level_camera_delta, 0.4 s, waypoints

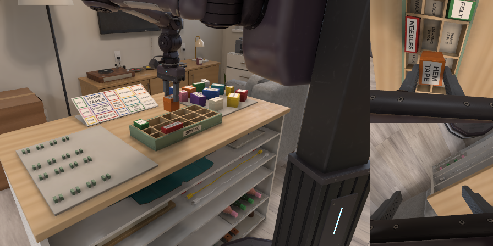R 553 300 1109, 0 100 0, -95 0 -31, 110. L -53 315 943, 0 100 0, -71 0 70, 42. Base. Camera 467, 0 41 91, 100 0 0

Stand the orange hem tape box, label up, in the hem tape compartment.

R500500500 L531526515500505500497 B500500500
